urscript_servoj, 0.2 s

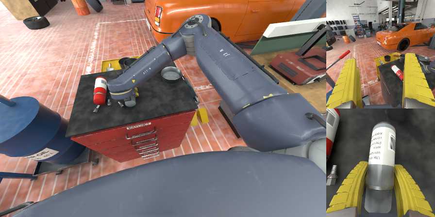R joints 95 4 -115 107 -157 93 88, 584 75 26, 59 0 -80, 0 -100 0, 63. L joints 4 60 60 125 -109 85 -23, 420 532 445, 93 -37 -7, -37 -93 3, 110. Camera 89 -17 538, 55 -14 -83, -24 -97 0
servoj([1.6563, 0.0616, -2.0043, 1.8756, -2.7344, 1.6173, 1.5289]) # right
rq_move(109) # right
servoj([0.0681, 1.0463, 1.0417, 2.1802, -1.9082, 1.4863, -0.4011]) # left
rq_move(0) # left

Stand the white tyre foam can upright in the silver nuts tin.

servoj([1.6566, 0.0613, -2.0040, 1.8750, -2.7336, 1.6174, 1.5284]) # right
rq_move(146) # right
